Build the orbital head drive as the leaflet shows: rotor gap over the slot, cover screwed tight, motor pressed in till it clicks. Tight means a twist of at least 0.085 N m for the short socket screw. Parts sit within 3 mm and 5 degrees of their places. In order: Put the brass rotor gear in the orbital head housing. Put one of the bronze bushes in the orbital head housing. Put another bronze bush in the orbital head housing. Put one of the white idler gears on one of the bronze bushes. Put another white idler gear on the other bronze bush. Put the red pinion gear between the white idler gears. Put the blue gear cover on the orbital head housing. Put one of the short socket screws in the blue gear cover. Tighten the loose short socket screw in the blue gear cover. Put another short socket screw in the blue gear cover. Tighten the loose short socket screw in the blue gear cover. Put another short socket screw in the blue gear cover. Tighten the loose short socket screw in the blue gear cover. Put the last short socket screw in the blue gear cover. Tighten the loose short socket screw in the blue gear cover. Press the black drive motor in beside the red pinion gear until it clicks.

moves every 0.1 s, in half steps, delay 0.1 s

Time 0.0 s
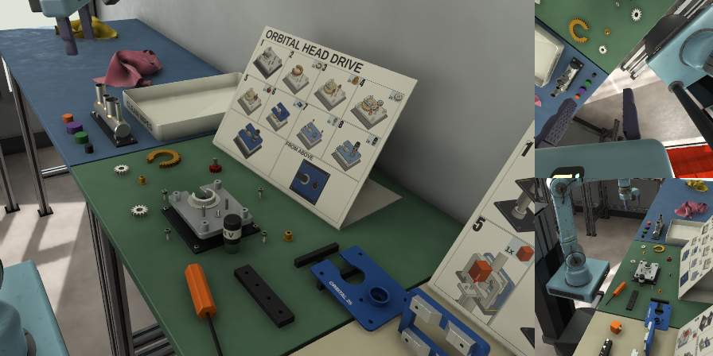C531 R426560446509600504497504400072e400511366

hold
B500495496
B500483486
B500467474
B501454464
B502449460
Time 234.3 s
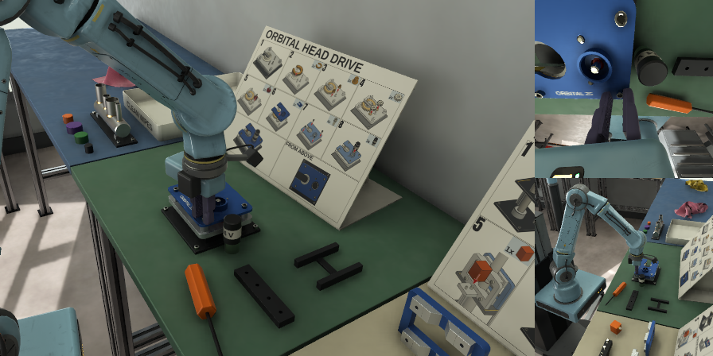C531 R483618413500600500577500437017e432518372

R505490503498416500500
R503494506500402500500
R501498506500396500500
R499498506498396500500
R499500508498398500500
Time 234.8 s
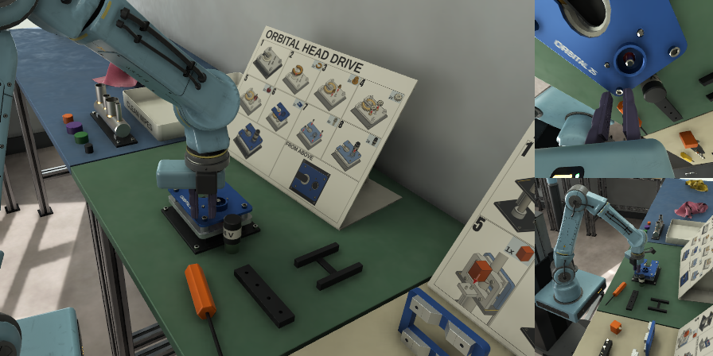C531 R484616414501600500599499517017e435517369

R497502507498398500500
R497504505498396500500
R494506503498404500500
R496510503498416500500
R496510501500440502500
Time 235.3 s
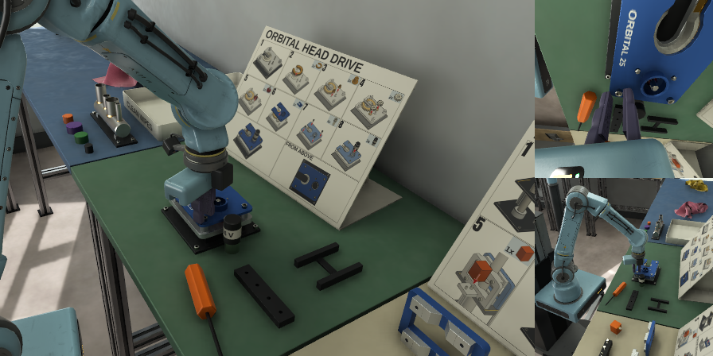C531 R483617415501600499546501589017e438517368

R497506496500468500500
R497500496500492500484
R498500498
hold
hold
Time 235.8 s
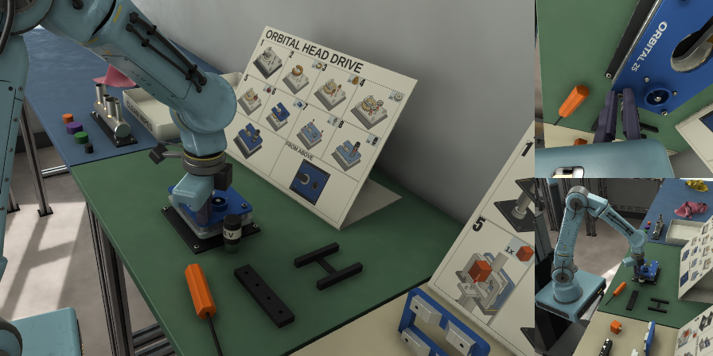C531 R482618415501600499526501596009e439517367

hold
hold
R500500498500510500500
R499500492500534500500
R496500490500560500500
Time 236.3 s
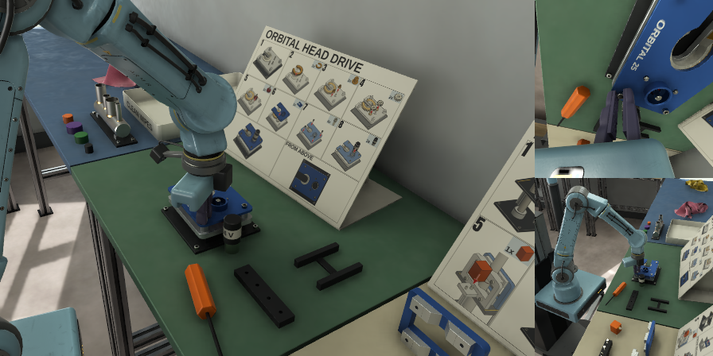C531 R482618414501600499532501595008e439517367

R496500488500582500500
R494500491498592500500
R492500491498598502500
R491500491500600502500
R489500494500598502500
